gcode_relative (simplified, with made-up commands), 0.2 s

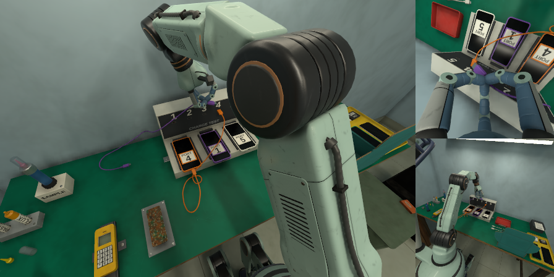R 516 -3 206, -6 -41 -91, 14 90 -42, 0, tips 0 -6 131, 8 4 132, -7 4 133. Base. Camera 65 180 558, 62 -26 -74, -39 -92 0

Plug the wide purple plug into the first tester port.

M100 (base) 4.2 -27.6 0.1
